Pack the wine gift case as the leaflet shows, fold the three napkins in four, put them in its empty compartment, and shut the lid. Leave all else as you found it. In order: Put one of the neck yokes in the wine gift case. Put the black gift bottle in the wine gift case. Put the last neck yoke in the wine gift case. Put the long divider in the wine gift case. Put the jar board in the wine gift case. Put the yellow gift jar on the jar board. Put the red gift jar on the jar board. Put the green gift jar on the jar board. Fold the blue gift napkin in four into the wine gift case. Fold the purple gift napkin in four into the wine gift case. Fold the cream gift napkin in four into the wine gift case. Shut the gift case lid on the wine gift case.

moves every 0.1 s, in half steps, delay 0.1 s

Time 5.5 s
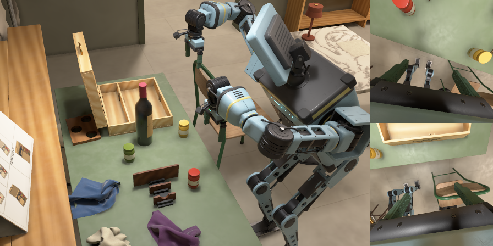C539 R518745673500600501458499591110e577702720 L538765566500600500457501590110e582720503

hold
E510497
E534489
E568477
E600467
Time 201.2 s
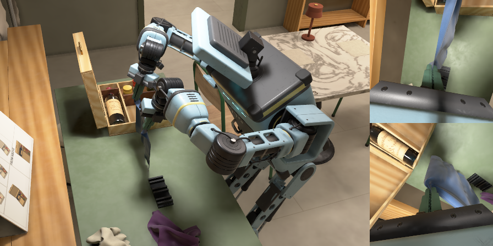C539 R458739584467594489585524454003e478702665 L472739537461591515590534528002e536701464

R506528506502500496500e502504504 L508526500
R504530506504502496500 L506530500500500496500
R502528504502502496500 L504528498500500496500
R500528502502500496500 L500526496502500496500
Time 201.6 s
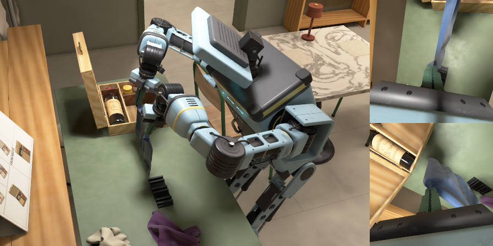C539 R459745584470595490586522454003e478704666 L474745537463592515591531528002e535704464

R496528502504500496500 L496528496502500496500
R486528500 L486528492502500496500
R476528496502502496500 L478528490502500496500
R470530494502502494500 L472528490502498496500
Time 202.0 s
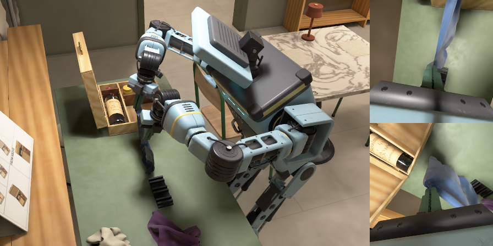C539 R456751583473596491587520454003e477706665 L471751536466593517592528528002e534708464

R468530494504500496500 L470530488500498496500
R466532494 L468530486500500496500
R466534492502502498500 L468532486
R464536492 L464536486
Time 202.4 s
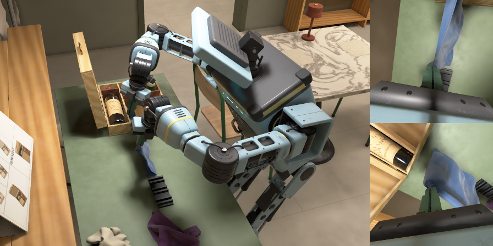C539 R450757581476597492587518454003e475709662 L464757534469593517593525528002e532713467

R462538492 L462538484
R460538492 L462538484
R462536490e492510486 L464536486
R464536492500500504500e494508488 L466534486500498502500
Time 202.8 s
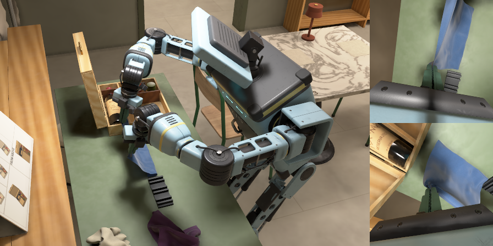C539 R442765578476597492587518454003e473712658 L456765532469593517593525528002e530717470

R466532492 L468532486500498504500
R470532494500502504500 L470532488498500506500
R470530494500502506500 L472530488
R474524496 L476524490500500504500
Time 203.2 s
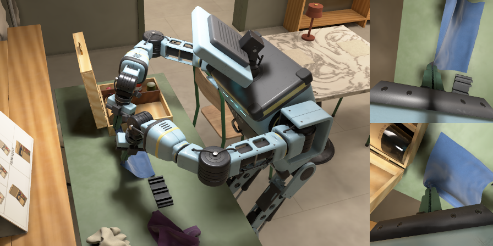C539 R435772576473596491587520454003e471715655 L450772530466593516592528528002e529721473

R480520498500500504500 L480520490500500504500
R484516500 L486514492498498504500
R490512500 L490510494
R494506502
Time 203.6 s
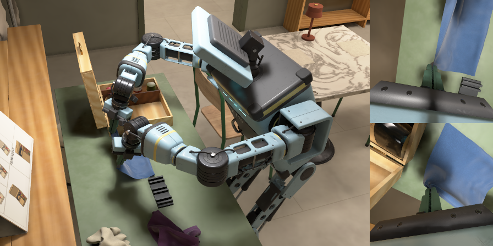C539 R432775575471595490586521454003e471716654 L446775529464592516591531528002e528723474

R496504502
hold
hold
R500502504500502504500 L504502498500500504500
R504504506500502508500 L508504500498500508500e508496484
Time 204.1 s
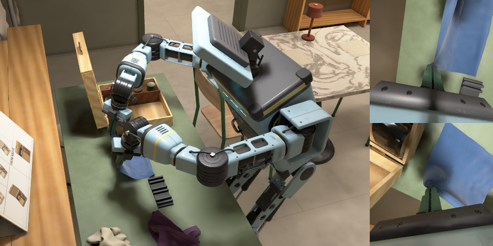C539 R431775575471595490586522454003e471717654 L446775529464592516591531528002e528723473

R510508510498502512500 L514506504498500510500e510496480
R514510512498500514500 L520508506496500514500e512498476
R516510514496500514500 L522512508496500516500
R520512514496502514500 L524514508496498514500
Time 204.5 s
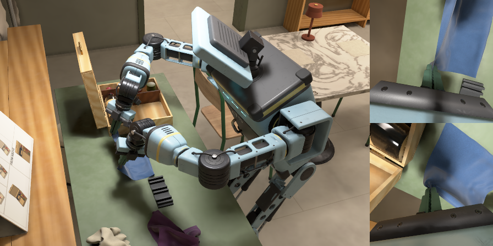C539 R434777576463592488584528454003e473718659 L450777530456589513588540527002e530723469

R524516516498502514500 L530516510496498512500
R530522518498502514500e512506526 L534518512496500514500
R534526522498502512500 L536522516496500514500
R536526524498502512500 L538526516496500512500
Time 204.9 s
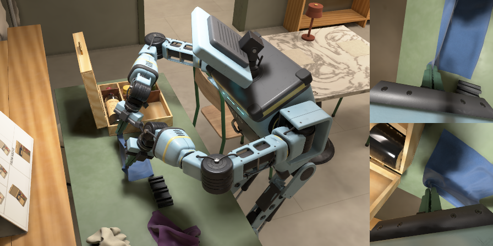C539 R440780579453587485581535453003e475720664 L456780533447584511583550526002e532725466

R536528522498500510500 L538528516496498510500
R534528520498500508500 L536528514498498508500
R532530520498502506500 L534530514498500506500
R530530518500502506500 L532530512498500506500
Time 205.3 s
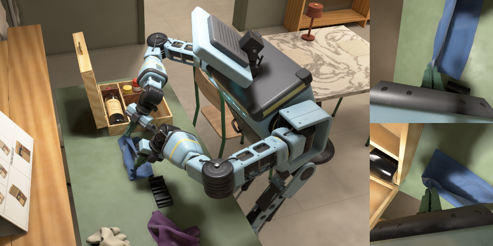C539 R448786583447583482578540452003e478724669 L464786537441580509579556525002e533730466

R526530516500502504500 L528528510
R524528516500502502500 L526528508500500502500
R518524514 L522524506500500502500e502512500
R514520510502502502500 L518520504
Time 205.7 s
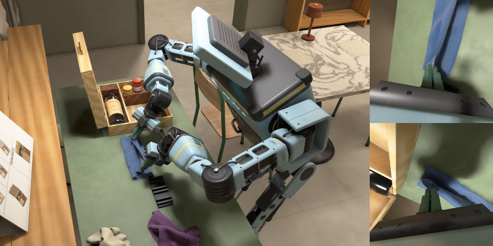C539 R454792586445581481577541451003e479727671 L469792540439579508578558524002e534734466

R510518508 L512516504
R508516508 L512516502
R506514508 L510512502
R504510506 L508508500
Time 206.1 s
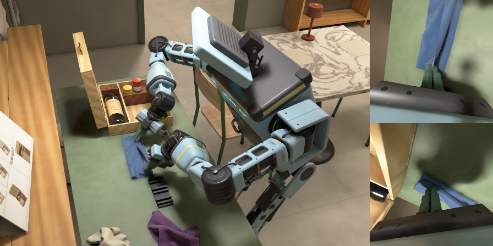C539 R456795587444581482577542451003e480729671 L472795541438578508578558524002e534735466

R502506504 L504506498
R500504504 L502504498
hold
R498504504
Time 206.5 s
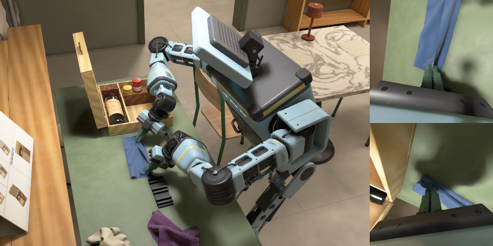C539 R457796587444581482577542451003e480729671 L472796541438578508578558524002e534736466

L502502498
hold
hold
R496494502502502498500 L498494496
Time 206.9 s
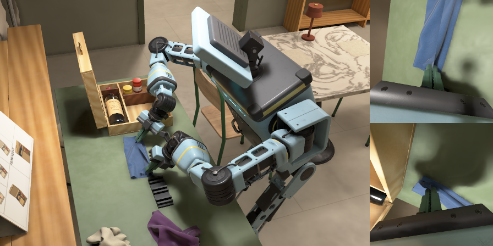C539 R457796587444581482577542451003e480730671 L472796541439578508578558524002e534736466

R492486500502502496500 L494484494502500496500
R490474498502502494500 L492472490502500494500
R492466496504500492500 L492466490502498492500
R494460496506500492500 L494458490504498490500
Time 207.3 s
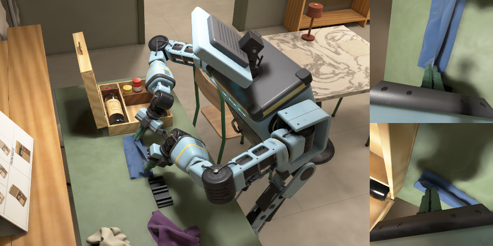C539 R455791586448584482579539452003e479727670 L471791540442581509580555525002e534732465

R496456496504502492500e494470494 L498456490504500490500
R500454498504502490500 L500452492504500492500
R502450498504502490500 L502450492502500490500
R504446500504504488500 L506446494504500488500e502458492
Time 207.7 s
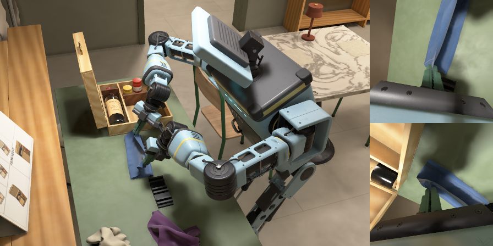C539 R455781585454587484581534452003e478721670 L470781538447584511584549525002e534725464

R506442500504508486500 L510440494504500488500
R514436502504512482500 L518434498504500486500
R524428504504512480500 L524426500504500484500
R530424508504512480500 L532424502506498484500
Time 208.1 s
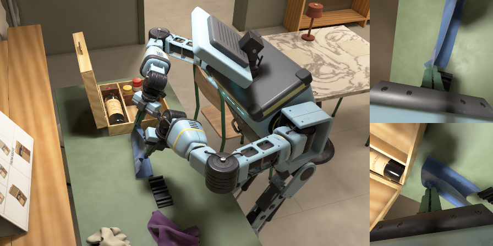C539 R459767585464593488582525448003e478714668 L474767538456589513588539527002e535716463

R534424510504514480500e500460494 L536424504506498484500e506478494
R536430510504514480500e502460494 L538430504504500484500e508460496
R538436508504514480500 L538436504504500484500e510448496
R538446510504514484500 L538446506504500488500
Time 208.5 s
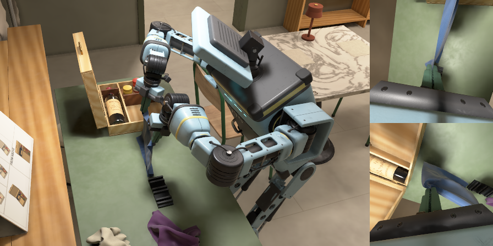C539 R467752586477597492579514440002e478707667 L481752539466593516592529528002e536707462

R536452510502512488500 L538452506504500490500
R536460512502512490500 L538458508504500490500
R538462512504514490500 L540462508504500490500
R540464512504512490500 L542464510504500490500
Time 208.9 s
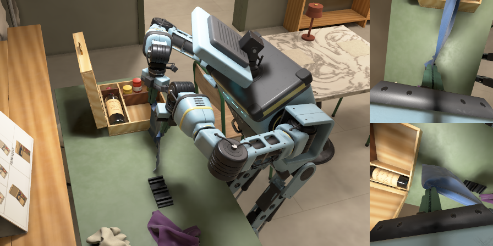C539 R475742588484599495574508433002e479702667 L490742541473594519593521529002e537703462

R542470514502512490500 L542468510502500490500
R538476514502512492500 L540476510502500492500
R534482512502510494500 L534482510502500494500
R526488508502506494500 L526490506
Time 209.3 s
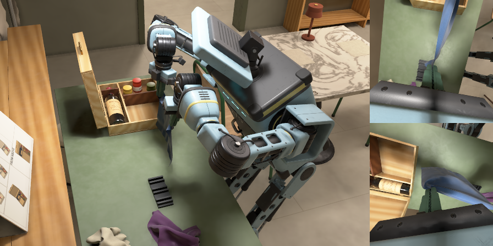C539 R483737591490599496569504428002e480700667 L498737543478595520594516529002e538700462

R518494506502506496500e504490502 L520494504502500496500
R510498506502504498500e504492502 L512496502
Re502496500
hold
